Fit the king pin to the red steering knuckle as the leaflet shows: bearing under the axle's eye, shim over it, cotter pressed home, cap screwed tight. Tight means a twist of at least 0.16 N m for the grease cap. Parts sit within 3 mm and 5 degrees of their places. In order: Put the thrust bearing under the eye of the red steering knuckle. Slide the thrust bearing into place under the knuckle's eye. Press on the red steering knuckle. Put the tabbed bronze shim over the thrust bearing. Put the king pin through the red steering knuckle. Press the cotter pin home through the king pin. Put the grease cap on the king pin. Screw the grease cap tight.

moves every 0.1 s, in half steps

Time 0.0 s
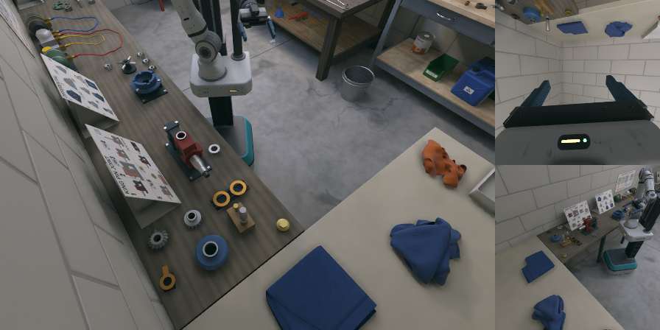C557 R508653497526529408595510530110e406609570

hold
B497500500
B490500500
B481500500
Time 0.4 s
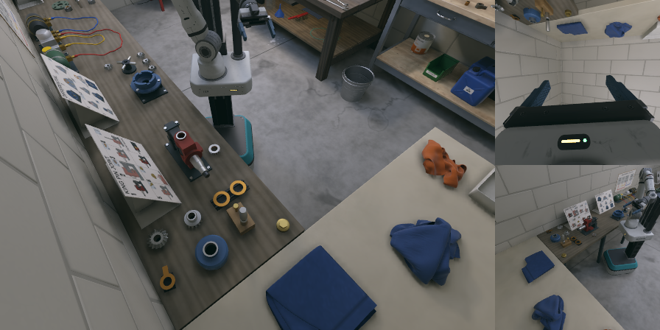C557 R508653499526529408595510530110e406609572

B472500500
B463500500
B456500499
B451500499
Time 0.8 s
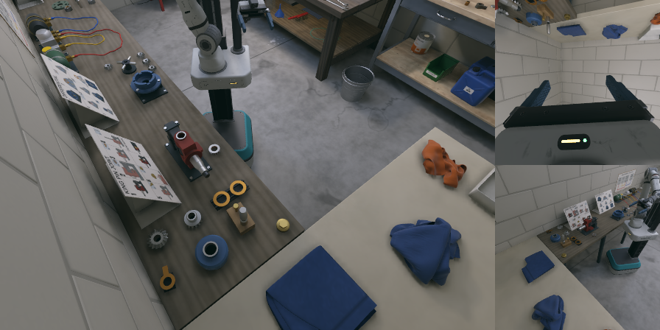C557 R507653515526529408595510530110e405609586

B449500499
B448500499
B449500499
B453500499
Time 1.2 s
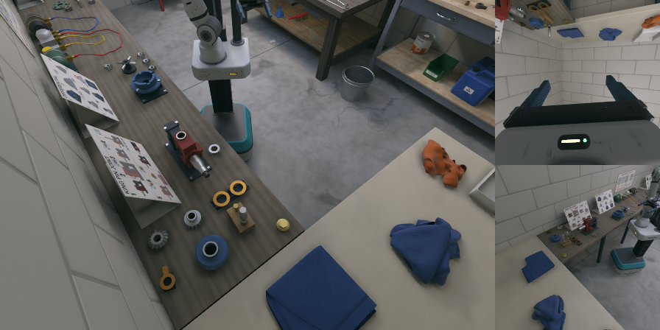C557 R505653536526529408595510530110e403609607

B459500499
B467500499
B476500499
B486500498
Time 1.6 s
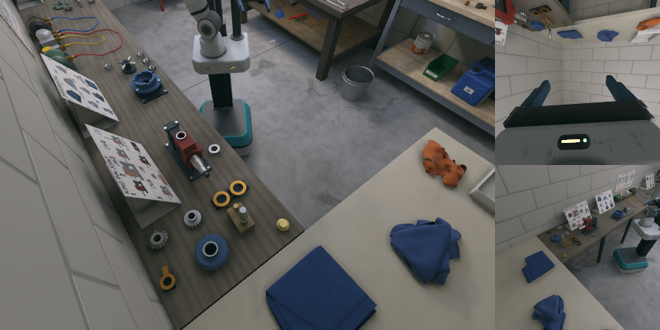C557 R505652549526529408595510530110e403609621

hold
hold
hold
hold
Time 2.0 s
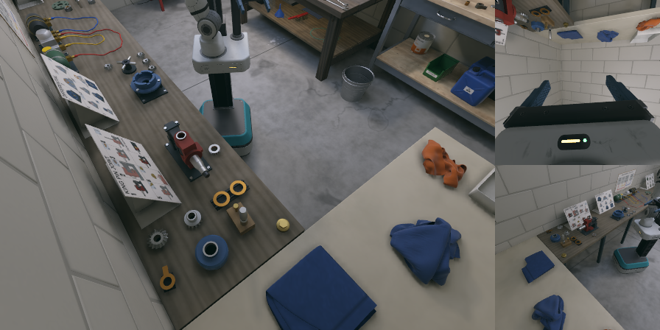C557 R505653549526529408595510530110e403609623

R493512488505508488470 B500500500
R486528471513518473500
R478546455522528459500
R473560443525536449500
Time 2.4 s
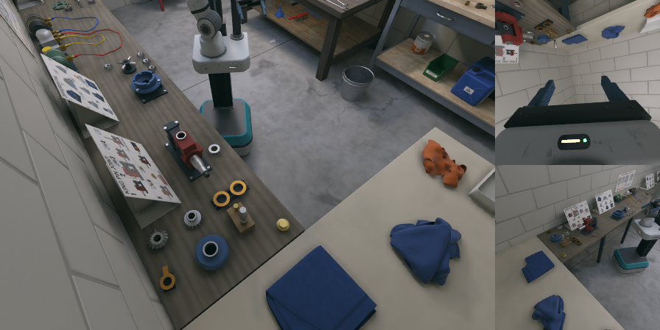C557 R501659543520533408598486516087e406608625

R466570434527542440500
R466574430525546439500
R464576426523548439500
R464578424521548439500
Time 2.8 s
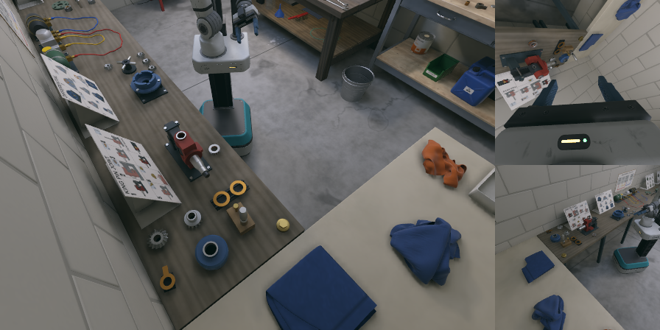C557 R494674528507542410582446481080e421604626

R462580422519550439500
R462582422517550441500
R462584420515552441500
R463584418513554441500
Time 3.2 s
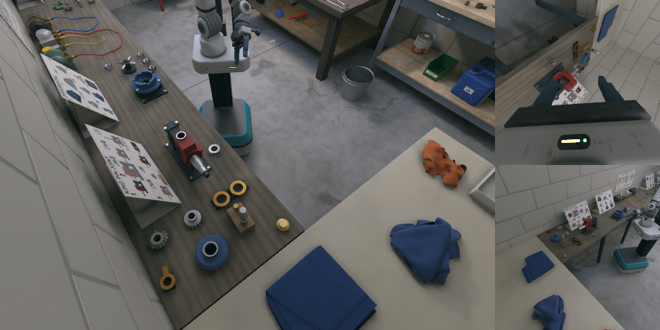C557 R486691512495551414541423452080e439601616

R461584418511556441500
R461584418509556441500
R462584420507556444500
R464584420505558446500
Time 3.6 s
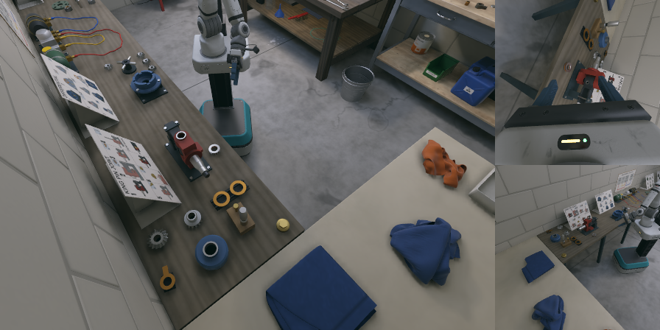C557 R477709495485560421486420442080e452603596

R466584420503558446500
R466582420501560446500
R464580422499562448500
R464578424497562450500
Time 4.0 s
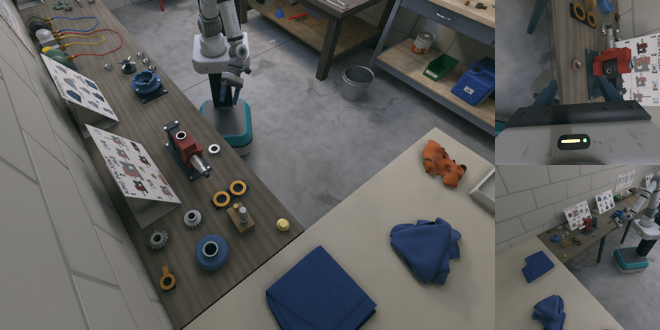C557 R469726479477567429436435460080e460611574

R466578426497562450500
R468576428495564450500
R468572432495564452500
R470570434493564454500
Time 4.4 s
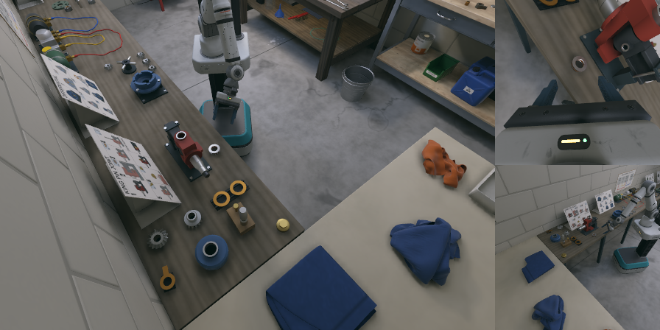C557 R462741464471574439407462498080e462623555

R470566436494566456500
R473564439494566458500
R477556447492560462500
R480546457492552468500
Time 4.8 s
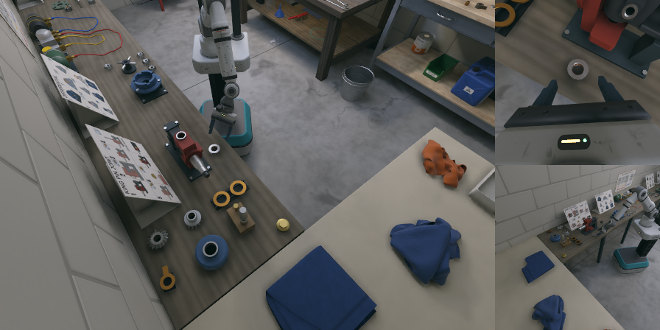C557 R457754453468579448410490542080e461635541

R486532469495538476500
R491520480495526484500
R495510490
R500502498500504498500
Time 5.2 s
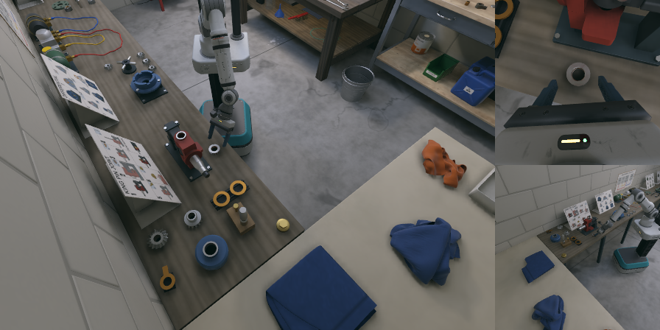C557 R455758449467581451417500556080e460640537

hold
hold
R491514490498498500485
R485528483
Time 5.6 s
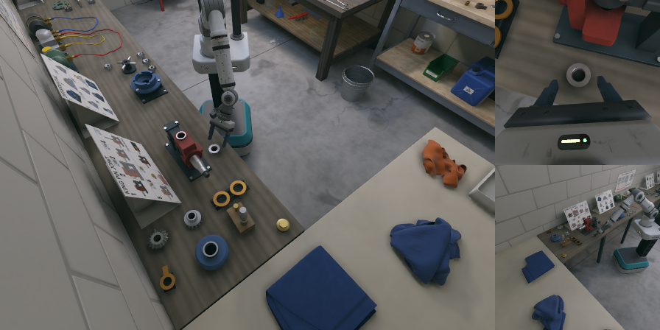C557 R454760448468581451417500556072e460641536

R481534481
R487526483
R489522485
R491520486
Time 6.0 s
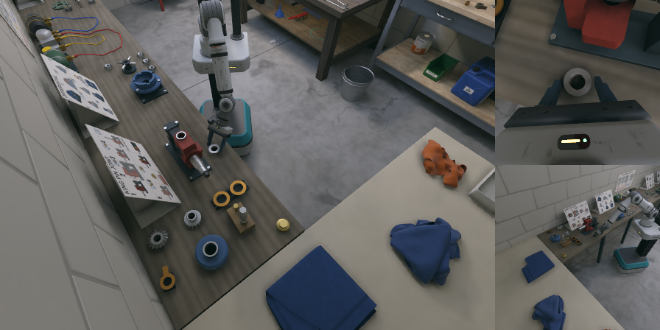C557 R451766444468581451417500555065e458646532

R496514492
hold
hold
R500500502500500500479
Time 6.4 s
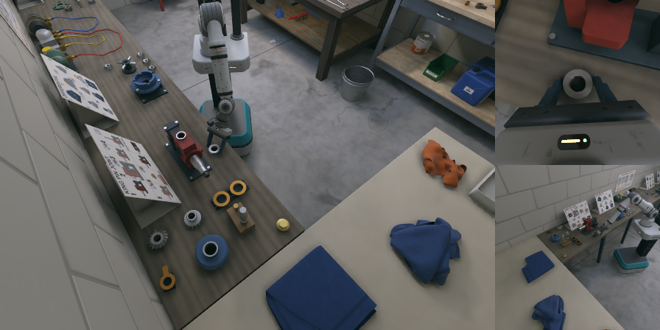C557 R451767444468581451417500555065e458648531

hold
hold
R498498500
hold
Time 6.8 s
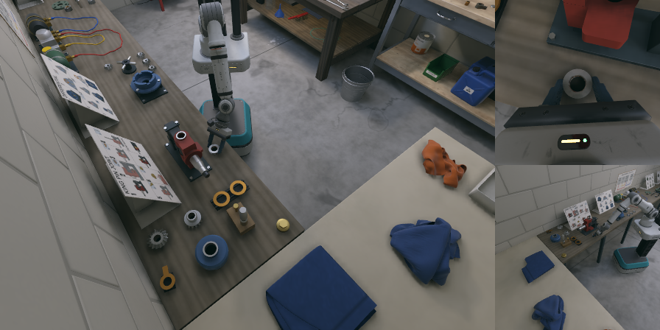C557 R451767444468581451417500555055e458648531

hold
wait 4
R502496500
hold
hold
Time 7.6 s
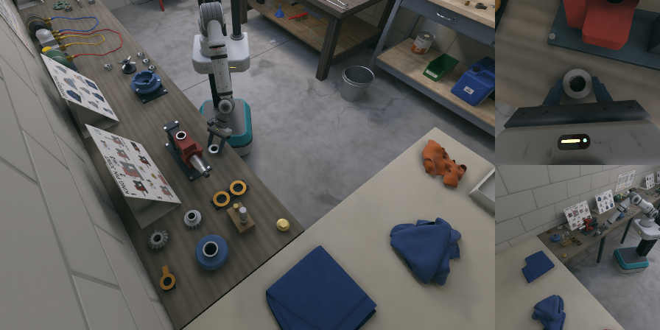C557 R451767444468581451417500555055e458648531

hold
R500478502
R498454502500502500500
R490428505500516500500
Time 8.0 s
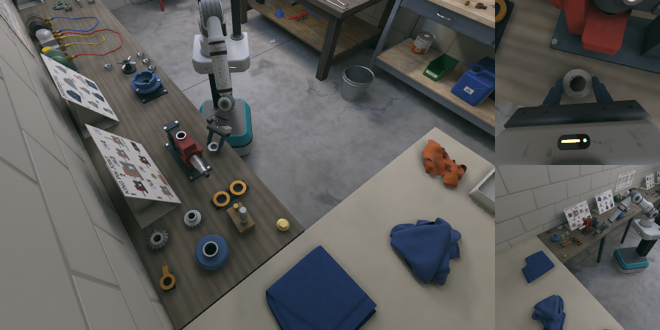C557 R450761444467581451418500557055e458645533

R482420509500532500500
R476426507500540502500
R472440504500538502500
R472460498500530500500
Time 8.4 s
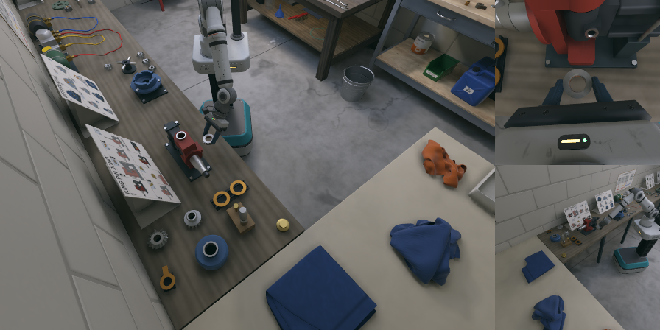C557 R445747445455581462435500576055e457640537

R474474493500520500500
R484488495500510500500
hold
hold
hold
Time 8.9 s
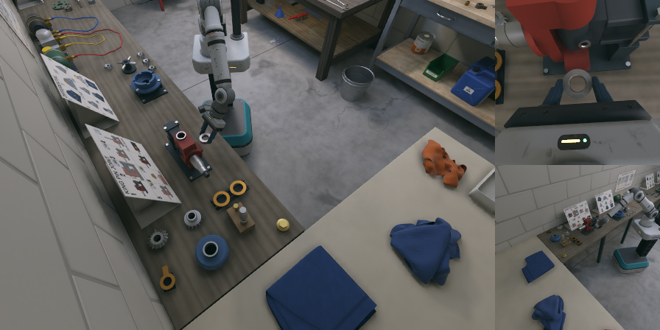C557 R443745444453581465440500580055e456640536

R485508491
R471518482498500500500
R465522476
R469516478
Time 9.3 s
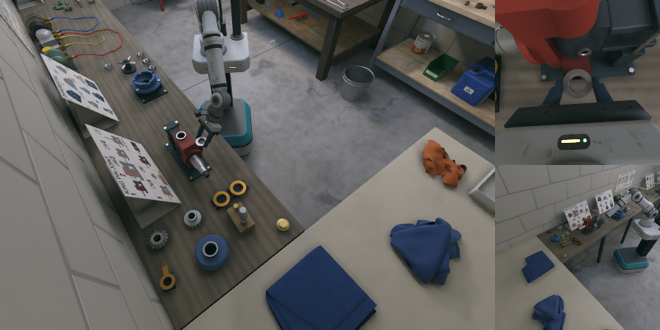C557 R437749441453581464440501580055e454643534

R471506478
R471502478
R471500478
R475500481500500500510
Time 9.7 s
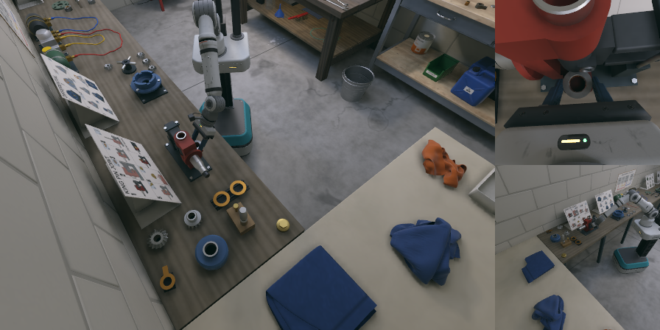C557 R431749436453581464440501580055e451646531

R483500489500500500508
hold
hold
R504500504
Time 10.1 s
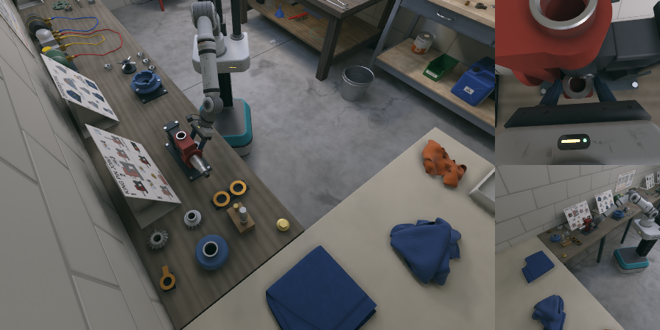C557 R430749435453581464440501580063e450647530

R519500515
R538498530
R544498534
R536498528
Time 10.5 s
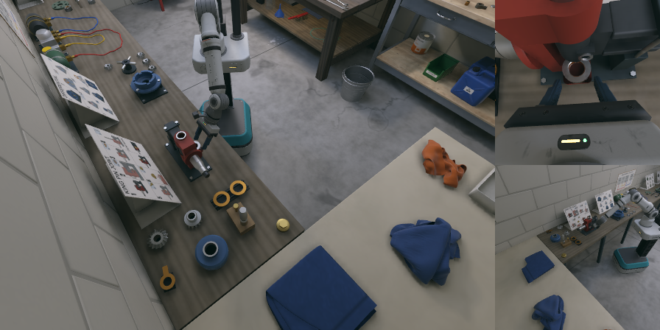C557 R437749440453581464440501580063e453644533

R519500517
hold
hold
R500500500500500500465
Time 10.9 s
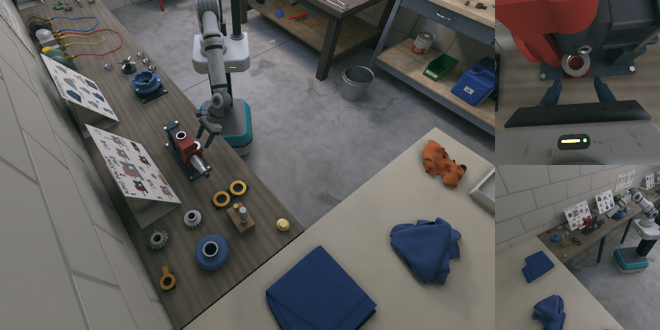C557 R438749442453581464440501580063e454643534

R500500500
hold
hold
hold
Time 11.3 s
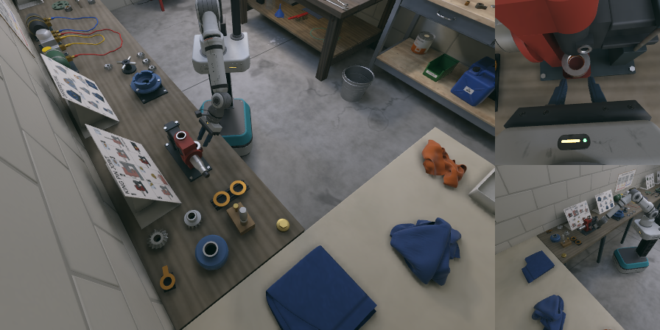C557 R438749442453581464440501580036e454643533

hold
hold
hold
R498500498500500500488
R485500489
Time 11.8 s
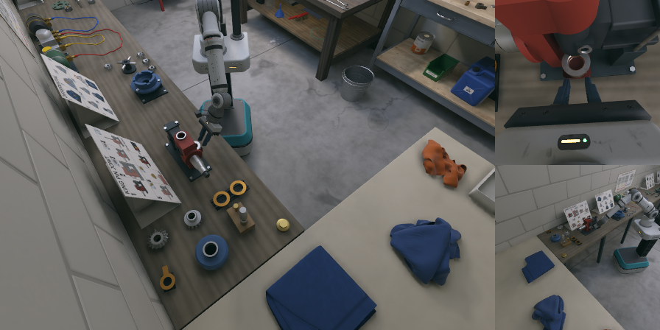C557 R438749441453581464440501580028e454643533

R473500479
R467500476
R469500476
R473498479
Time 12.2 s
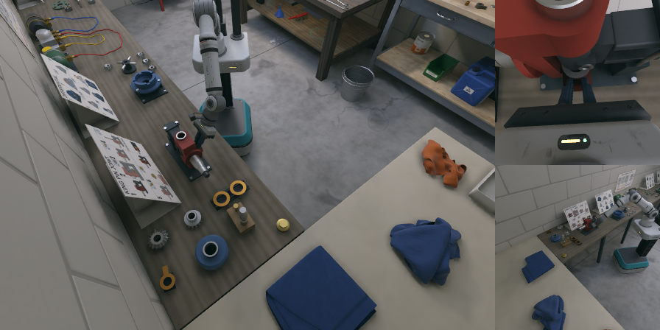C557 R432749437453581464440501580016e451645531

R479498483
R483500487
R487500489
hold
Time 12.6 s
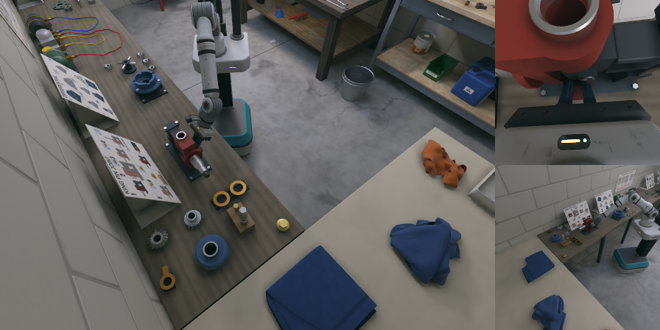C557 R429749435453581464440501580016e449647530

R496498498500500500532
R511492509
R527486523
R548472537
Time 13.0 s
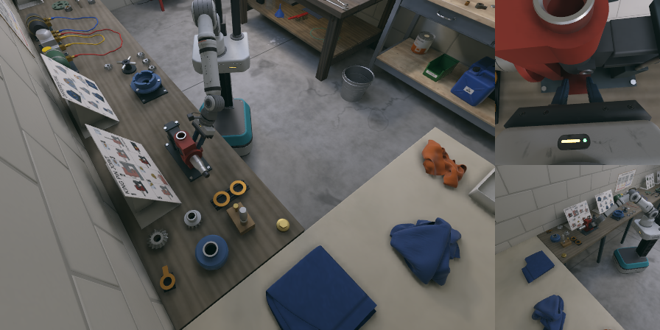C557 R432748437453581464440501580038e450645531

R557462545
R557454545
R552456541
R540466530
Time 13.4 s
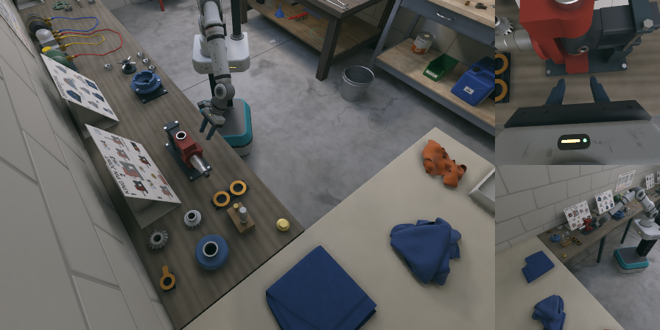C557 R444739446453581464440501580048e456637539

R525478521
R513490511
R504494504
hold
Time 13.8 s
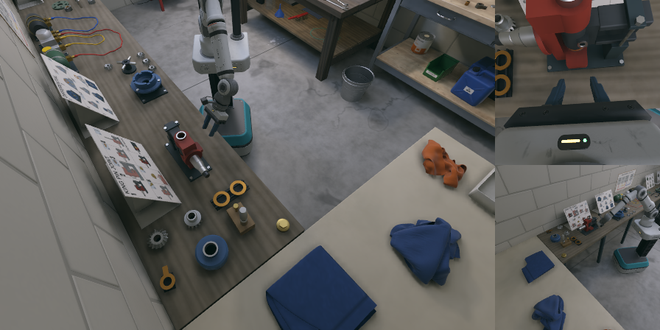C557 R446737448453581464440501580048e457634541

hold
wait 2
R500502500
hold
hold
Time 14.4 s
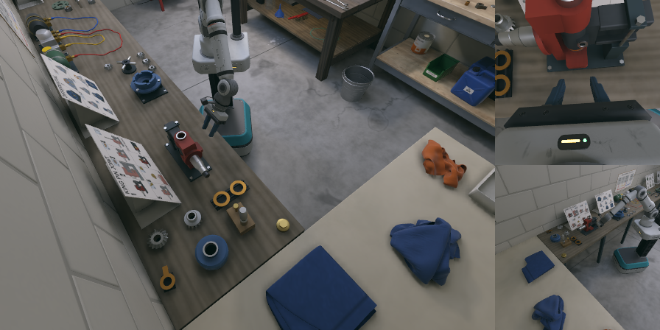C557 R446737448453581464440501580048e457634541

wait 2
B500500506
B500500516
B500500531
R502498502 B500501546
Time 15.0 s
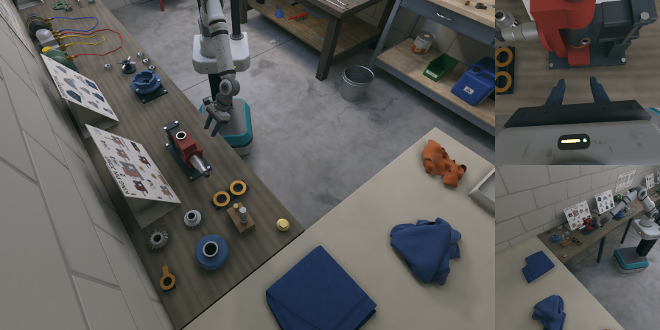C557 R450737448454581463438501579048e459634542

R504500502 B500501560
B501502573
R504500500 B501503584
B501505595
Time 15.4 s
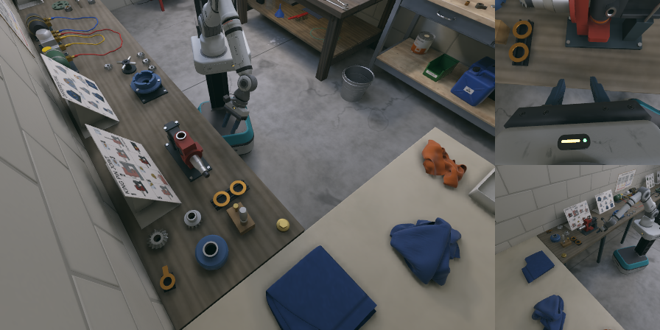C557 R474737451460581457428501569048e470634545

B502507602
R504502501 B502509606
B501511606
R499498502 B502515601
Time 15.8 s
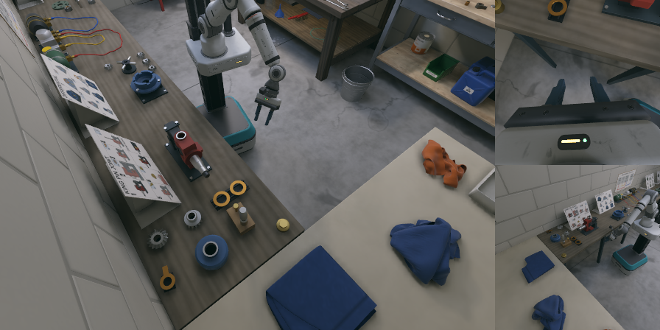C557 R515737464472581449413501549048e487635554

B502519594
B501521589
B501524579
B500528565
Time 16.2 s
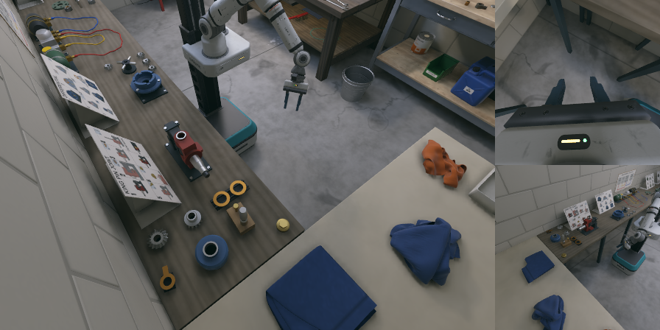C557 R551737485485581443404501527048e502634565

R501502498 B499529555
R495498496 B498532546
B498534537
B498535529
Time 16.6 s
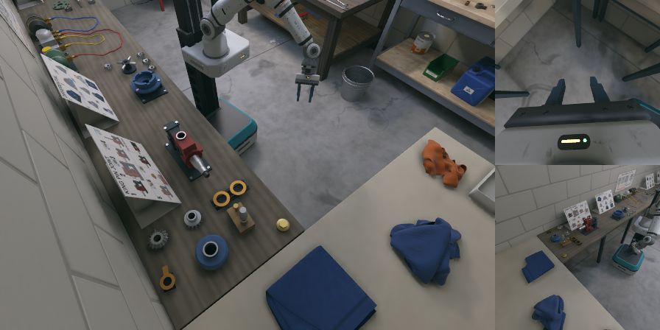C557 R565737497491581442401500516048e508634572

R497498500 B500535524
B503536517
R499502499 B507536512
B511537504
